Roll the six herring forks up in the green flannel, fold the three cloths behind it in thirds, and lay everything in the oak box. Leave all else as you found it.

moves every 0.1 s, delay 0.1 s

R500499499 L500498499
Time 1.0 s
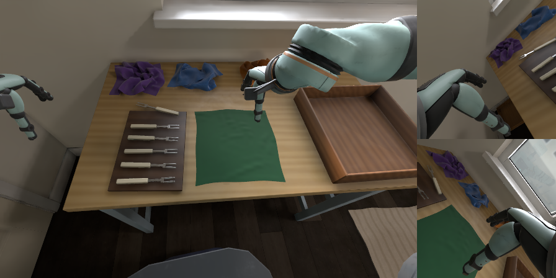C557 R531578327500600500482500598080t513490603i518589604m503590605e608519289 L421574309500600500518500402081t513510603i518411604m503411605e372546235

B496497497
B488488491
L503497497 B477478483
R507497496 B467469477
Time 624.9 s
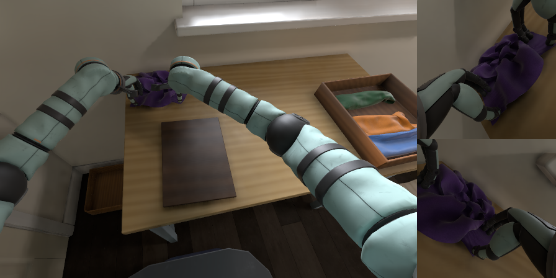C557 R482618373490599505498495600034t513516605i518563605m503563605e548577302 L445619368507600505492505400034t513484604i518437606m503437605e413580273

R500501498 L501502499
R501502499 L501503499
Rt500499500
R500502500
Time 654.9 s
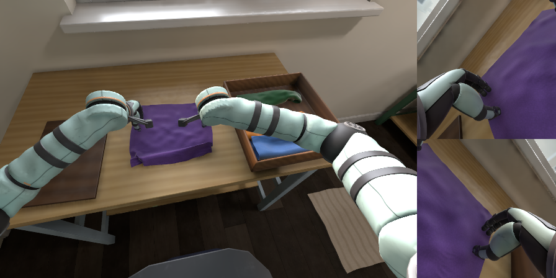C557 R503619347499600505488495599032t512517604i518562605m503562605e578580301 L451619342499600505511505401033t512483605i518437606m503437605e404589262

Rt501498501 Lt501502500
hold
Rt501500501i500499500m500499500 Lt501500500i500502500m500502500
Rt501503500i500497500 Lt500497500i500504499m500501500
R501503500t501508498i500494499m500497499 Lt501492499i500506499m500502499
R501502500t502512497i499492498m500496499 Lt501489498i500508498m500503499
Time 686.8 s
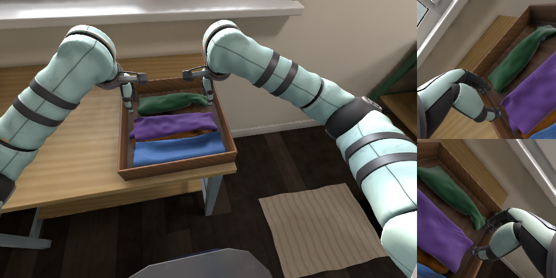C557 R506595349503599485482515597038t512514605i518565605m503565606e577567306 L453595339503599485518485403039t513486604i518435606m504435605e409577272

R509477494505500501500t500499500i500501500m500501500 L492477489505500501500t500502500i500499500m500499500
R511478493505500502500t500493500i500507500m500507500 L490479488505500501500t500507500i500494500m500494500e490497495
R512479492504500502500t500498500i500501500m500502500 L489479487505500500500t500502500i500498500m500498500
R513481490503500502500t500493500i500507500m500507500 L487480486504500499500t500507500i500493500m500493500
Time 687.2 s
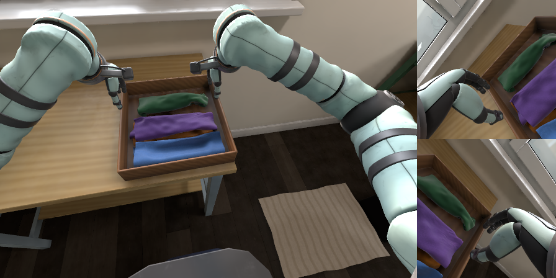C557 R510585347500600494482506598047t512509605i518570605m503569606e583562305 L449585335502600494518494402049t513491604i518430606m503430605e403574270

R514481490503500502500t500498500i500502500m500502500 L486481485504500499500t500502500i500498500m500498500
R512485491503500502500t500493500i500507500m500507500 L489485487t500507500i500493500m500493500
R509490493t500489500i500510500m500511500 L492489491501500499500t500511500i500490500m500490500
R505494496t501489499i500508500 L496494495m500490500
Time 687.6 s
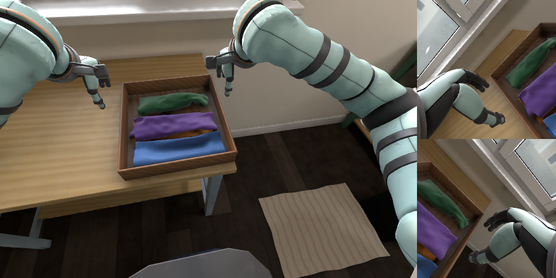C557 R516578343497600499482500598058t512504605i518575605m503575606e590559303 L443578330503600500518499402059t512496604i518425606m503425605e396571266

Rt501492499i500507499
Ri500503500 Li500499500
Rt500499500
L500498499
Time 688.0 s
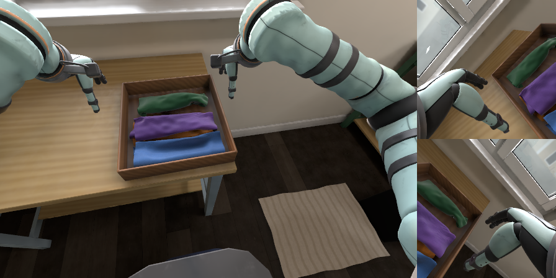C557 R517576342497600499482500598079t513493604i518585605m503585606e591558303 L442577329504600500518500402079t512507604i518415606m503415605e395571265

hold
hold
hold
hold
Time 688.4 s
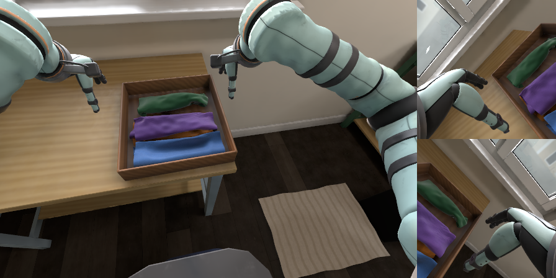C557 R517576342497600499482500598079t513493604i518586605m503585606e591558303 L442577329504600500518500402079t512507604i518415606m503415605e395571265

hold
hold
hold
hold
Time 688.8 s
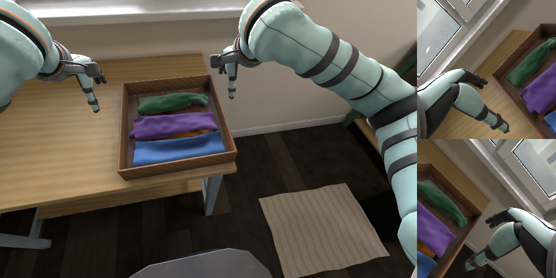C557 R517576342497600499482500598079t513493604i518586605m503585606e591558303 L442577329504600500518500402079t512507604i518415606m503415605e395571265

hold
hold
hold
hold
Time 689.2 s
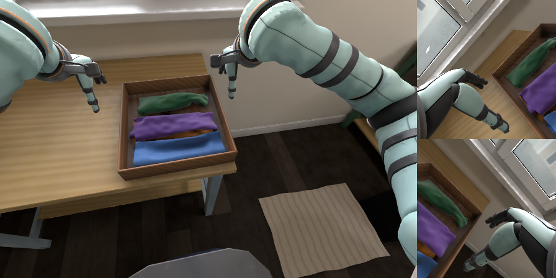C557 R517576342497600499482500598079t513493604i518586605m503585606e591558303 L442577329504600500518500402079t512507604i518415606m503415605e395571265

done
